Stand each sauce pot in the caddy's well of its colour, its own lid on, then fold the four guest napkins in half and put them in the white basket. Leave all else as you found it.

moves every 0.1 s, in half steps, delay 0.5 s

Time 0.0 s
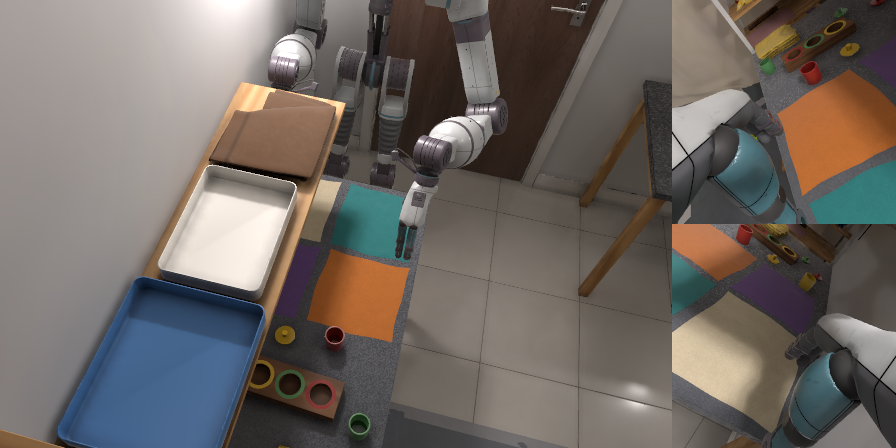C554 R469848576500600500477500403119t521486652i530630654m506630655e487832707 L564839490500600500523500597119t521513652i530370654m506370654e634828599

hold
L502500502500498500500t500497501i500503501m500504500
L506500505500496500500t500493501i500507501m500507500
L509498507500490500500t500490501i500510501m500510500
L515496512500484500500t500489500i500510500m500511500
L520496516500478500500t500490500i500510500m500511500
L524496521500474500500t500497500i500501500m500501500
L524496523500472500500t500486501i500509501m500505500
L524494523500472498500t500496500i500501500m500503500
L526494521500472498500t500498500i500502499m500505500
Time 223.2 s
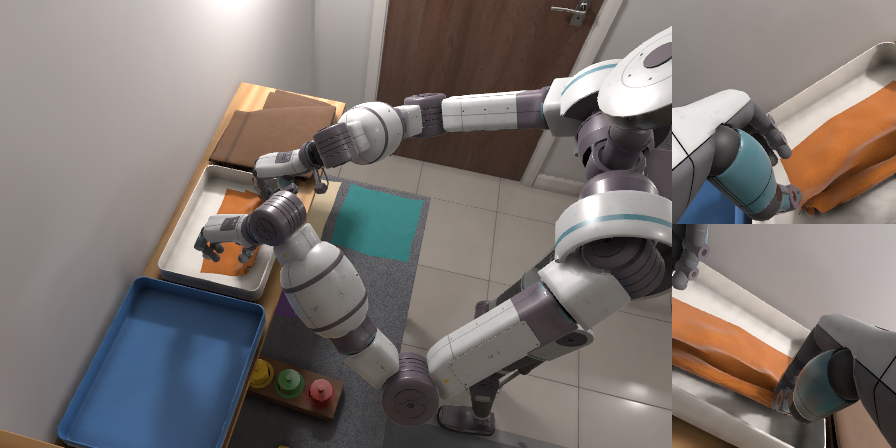C554 R470781474482598500404482522000t521550653i526563654m504561655e573781549 L452773427495600503597505477036t521470653i530414655m506413655e549786358

hold
L498502500t500503501i500496500m500497500
L496506502t500506501i500494500m500494500
L494512503498500498500t500505500m500495500
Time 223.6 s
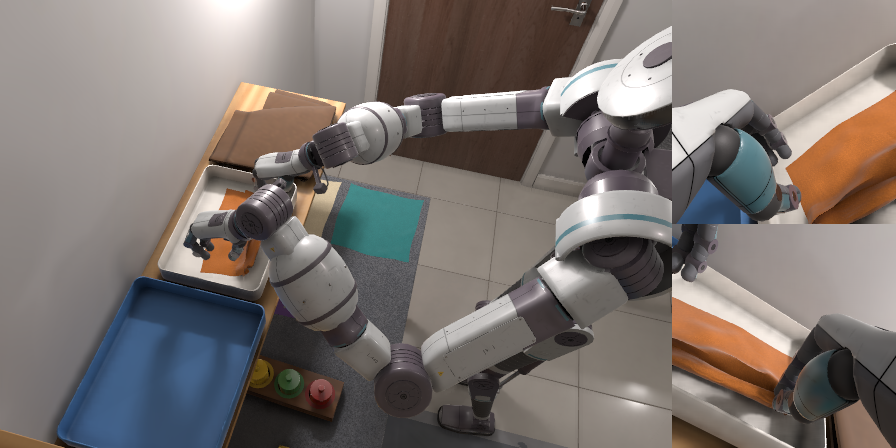C554 R470781474482598500404482522000t521550653i526563654m504561655e573781549 L447772427497600501597503477036t521470653i530414655m506413655e546783361

L491516505
L489518505
L491522505500500498500
L494526503
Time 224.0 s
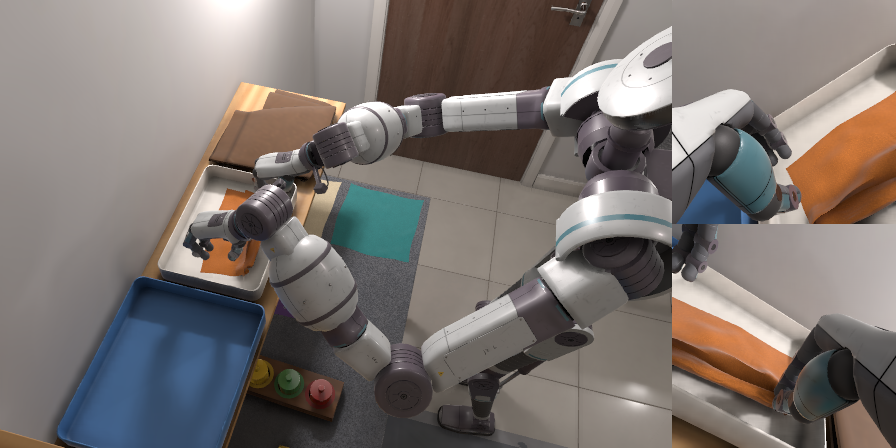C554 R470781474482598500404482522000t521550653i526563654m504561655e573781549 L447772427496600501597504477037t521471653i530414655m506413655e546783361

L496526502
L498528502e509508493
L500526502
L500522500
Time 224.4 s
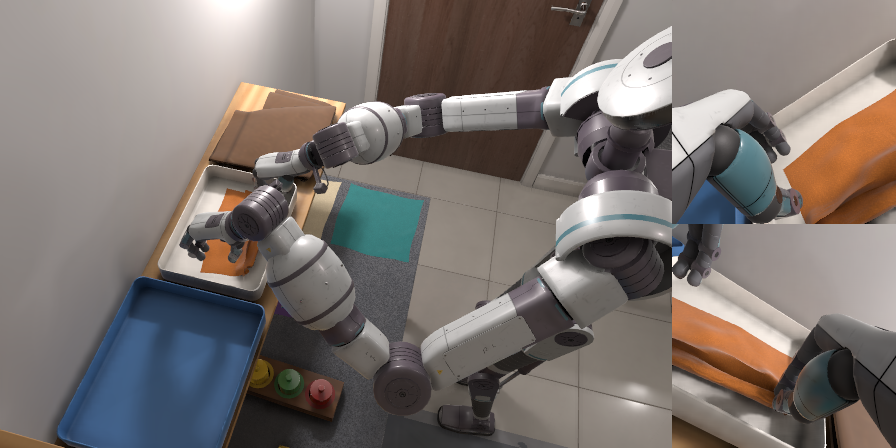C554 R470781474482598500404482522000t521550653i526563654m504561655e573781549 L445775428497600500597503477048t521476653i530408655m506408655e546784362

L500520498
L500514500
L500510500
hold
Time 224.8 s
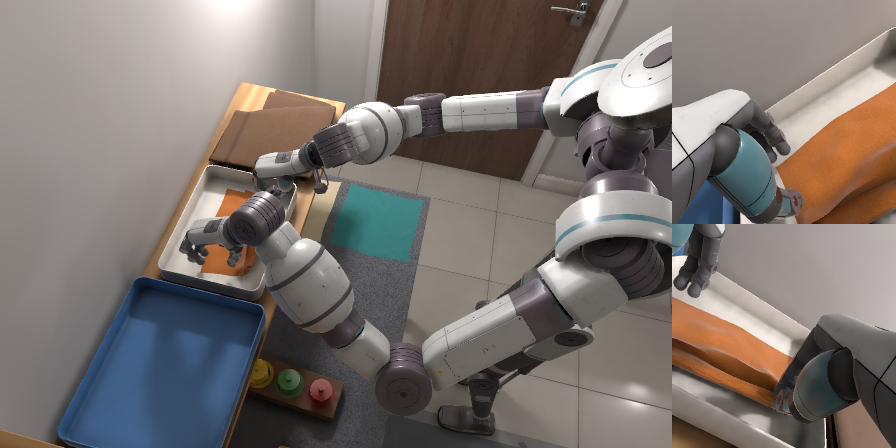C554 R470781474482598500404482522000t521550653i526563654m504561655e573781549 L444781428498600501597502477048t521476653i530408655m506408655e547785362

hold
hold
hold
hold
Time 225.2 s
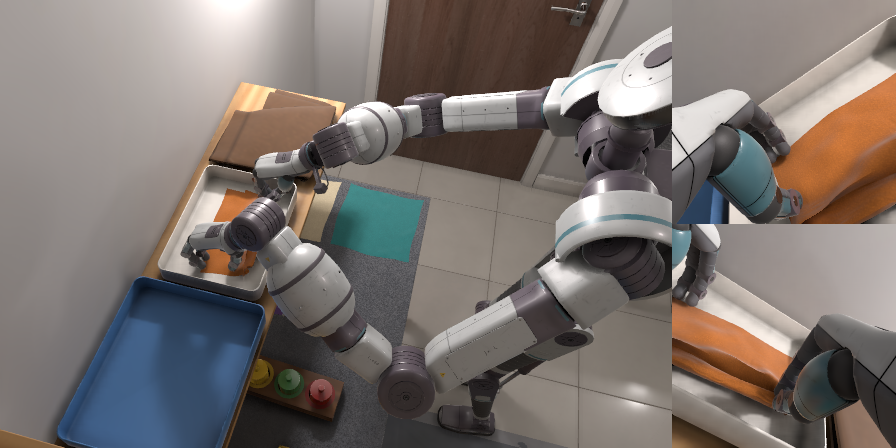C554 R470781474482598500404482522000t521550653i526563654m504561655e573781549 L444785428498600501597502477048t521476653i530408655m506408655e549787361

L500502500
Lt500501501
hold
L502504500
hold
L500506498t501502500
hold
Lt501503500
L500506500
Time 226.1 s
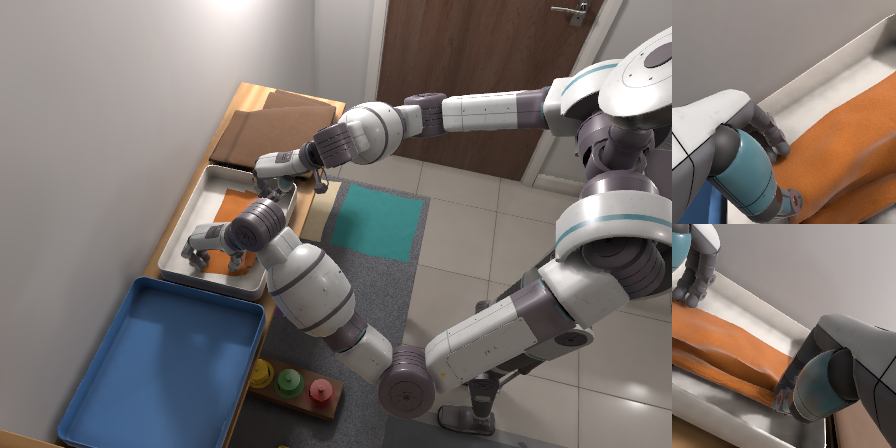C554 R470781474482598500404482522000t521550653i526563654m504561655e573781549 L444785428499600501597502477047t521476654i530408655m506408655e549787361

Lt500504500
hold
Lt501500500i500503500m500502500
Lt500496500i500506500m500505500
Lm500505500
Lt500496500i500506500m500505500
Lt500496500i500506500m500505500
Lt500496500i500506500m500505500
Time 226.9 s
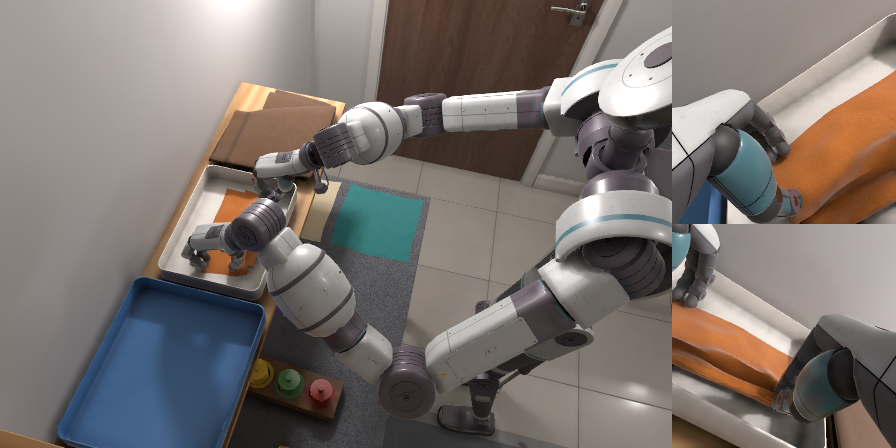C554 R470781474482598500404482522000t521550653i526563654m504561655e573781549 L445786428499600500597501477048t521476653i530408655m506408655e549787361

Lt500496500i500506500m500505500
Lt500496500i500506500m500505500
Lt500495500i500506500m500506500
Lt501495500i500506500m500506500
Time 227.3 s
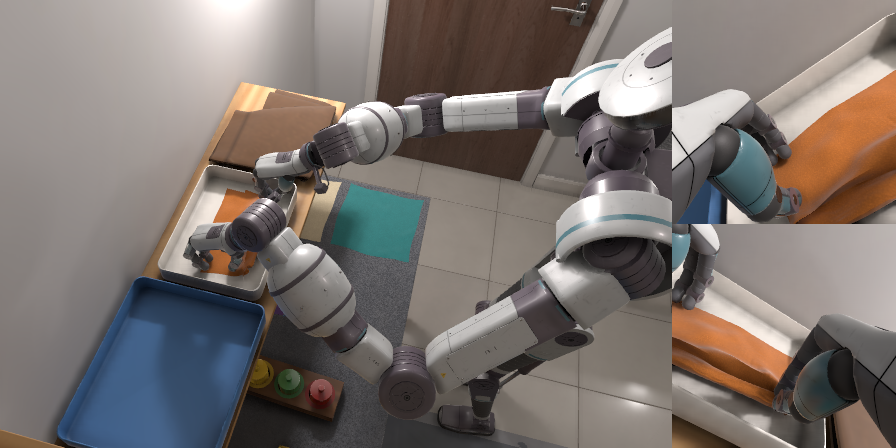C554 R471781474482598500404482522000t521550653i526563654m504561655e573781549 L445786428499600500597501477039t521473653i530414655m506413655e549787361

Lt501495500i500506500m500506500
Lt501495500i500507500m500506500
Lt500495500i500507500m500506500
Lt500494500i500507500m500506500
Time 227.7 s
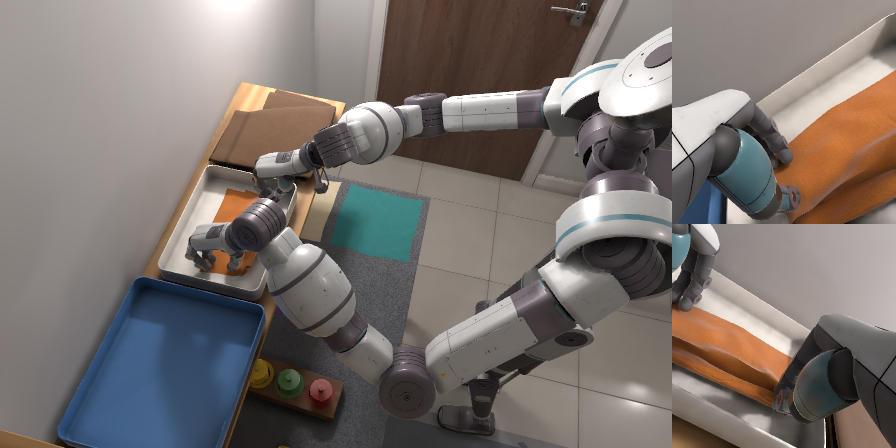C554 R470781474482598500404482522000t521550653i526563654m504561655e573781549 L445786428499600500597501477029t521470653i530422655m506419655e549787361

Lt500494500i500507499m500506500
Lt500494500i500506499m500506500
Lt500494500m500506500
Lt500493499m500505499
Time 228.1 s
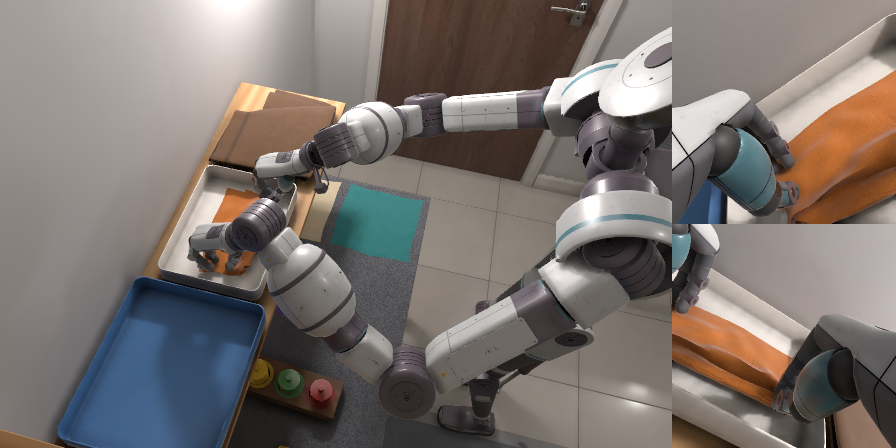C554 R470781474482598500404482522000t521550653i526563654m504561655e573781549 L445786428499600500597501477017t521466653i530430655m506427655e549787361

Lt500492500
Lt501496499i500501500
Lt502486496i500508497m500504498
Lt503475490i499515493m501508496
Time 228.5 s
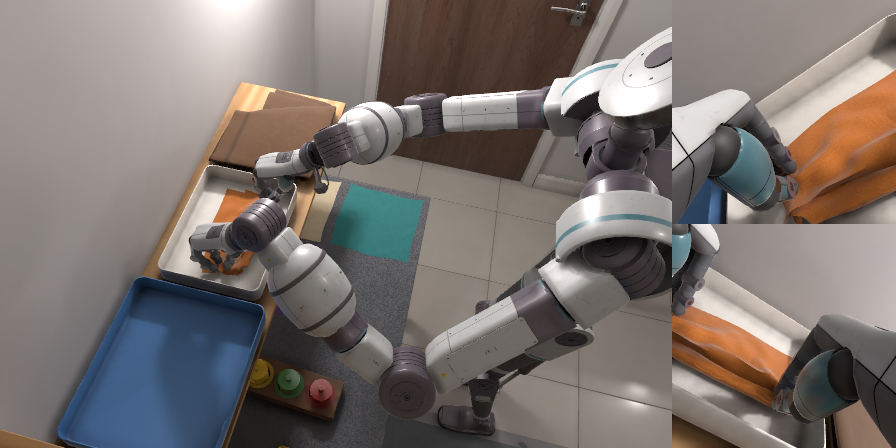C554 R470781474482598500404482522000t521550653i526563654m504561655e573781549 L445785428499600500597501477004t521460654i530437655m506434655e549787361

Lt504467487i498521491m501511495
hold
hold
Lm501508495
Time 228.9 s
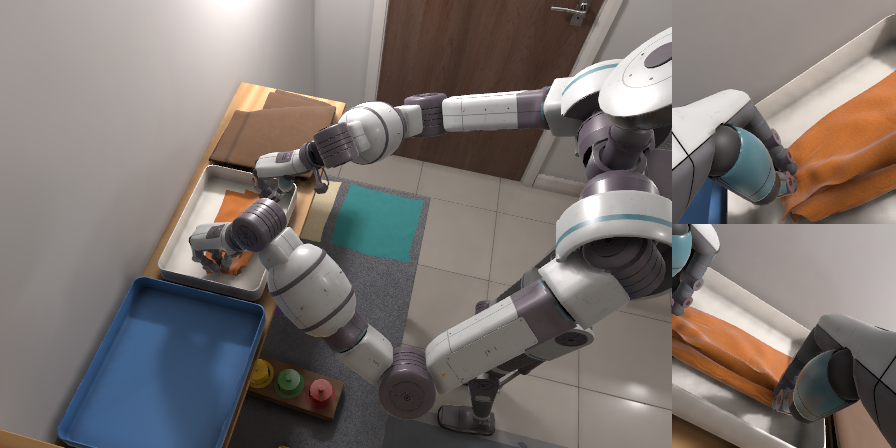C554 R471781474482598500404482522000t521550653i526563654m504561655e573781549 L445785428499600501597502477000t521456654i530439654m506439654e549787361

hold
Li498516492
hold
hold
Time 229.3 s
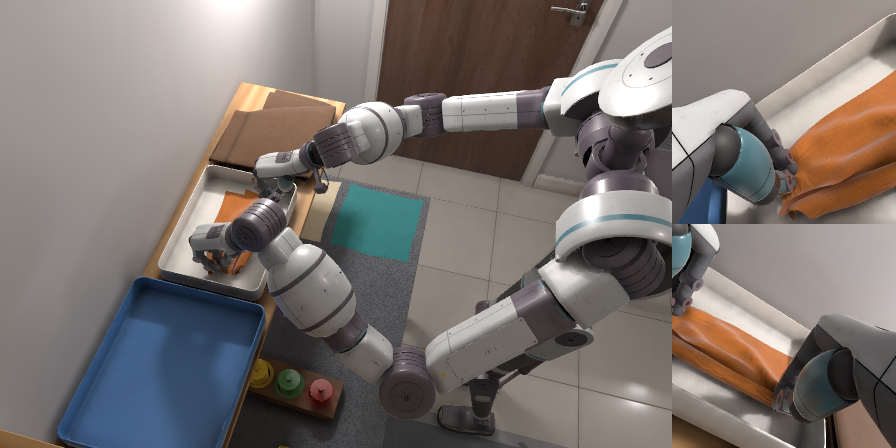C554 R470781474482598500404482522000t521550653i526563654m504561655e573781549 L445786428498600501597502477000t520454653i530441654m506442654e549787361

L498502500
L498500500
L498496502
L496490502
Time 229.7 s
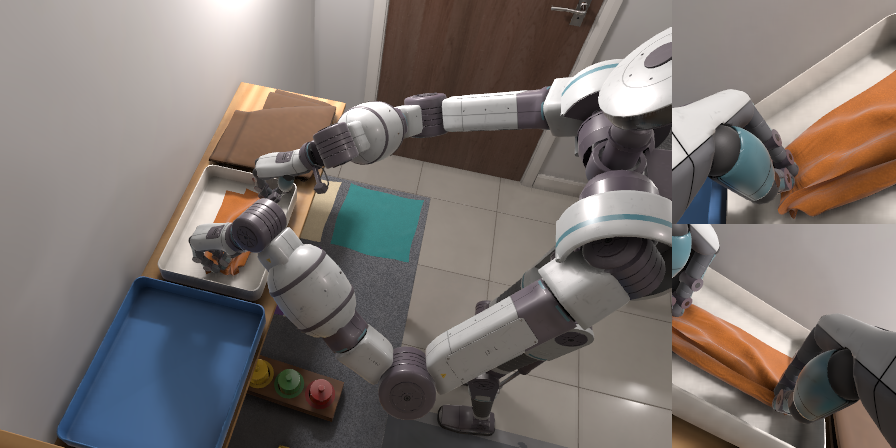C554 R470781474482598500404482522000t521550653i526563654m504561655e573781549 L445786428498600501597502477000t520451653i530442653m506440654e549787361

L496484502
L496482500500500498500
L496484500
L496486502
